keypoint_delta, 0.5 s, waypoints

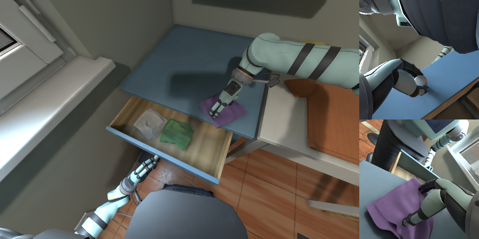R 141 395 244, -1 100 -1, -79 -2 -61, 76, tips 13 -5 104, 18 84 105, 3 84 105. L -127 486 62, 74 14 66, -10 99 -10, 26, tips 13 -22 105, 18 -59 105, 4 -63 105. Base. Head 9 41. Camera 1148, -5 89 46, 100 6 0

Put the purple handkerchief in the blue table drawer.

R495501495482499511520499486t499501500m500500500 L499500500502486502499515499t500479493i498515495m501507498 B500500500
